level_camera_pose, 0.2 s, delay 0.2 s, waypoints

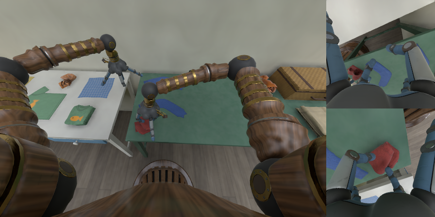R -101 664 347, -14 99 -3, -95 -14 -27, 48, tips 0 -34 179, 144 0 159, 0 34 179, -145 0 159. L -306 584 640, 0 100 0, -34 0 94, 51, tips 0 35 179, 146 0 157, 0 -35 179, -146 0 158. Base. Head 0 56. Camera 1548, 0 83 55, 100 0 0
R475666337486599497405486473048t500500500i500500500m500500500r500500500 L424646410500600500466500594051t500500500i500500500m500500500r500500500 B500500500 E500500

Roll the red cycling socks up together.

R476670337479598494406478473051t500499500i502500499m500502500r499500499 L423646410500600500465500594051t500501500m500500499
